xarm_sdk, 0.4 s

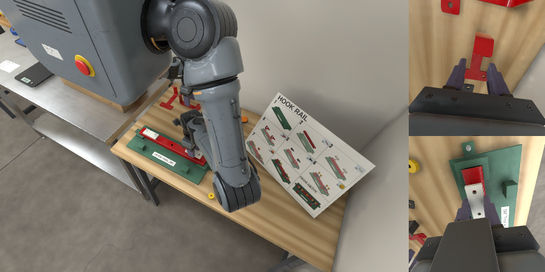R 136 -138 73, 0 0 -100, -100 0 0, 29. L 411 55 44, 0 1 -100, 100 2 0, 42. Base. Camera -299 -445 917, 51 30 -81, 50 -87 -1
right.set_servo_cartesian([136.4, -137.7, 72.5, 179.9, 0.0, -90.2])
right.set_gripper_position(261)
left.set_servo_cartesian([411.2, 54.9, 44.0, -179.9, -0.3, 91.3])
left.set_gripper_position(382)
base.move(0.0, 0.0, 0.0)

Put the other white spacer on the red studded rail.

right.set_servo_cartesian([136.3, -137.9, 52.8, 180.0, 0.1, -90.1])
right.set_gripper_position(6)
left.set_servo_cartesian([410.8, 54.9, 12.8, -180.1, -0.2, 91.3])
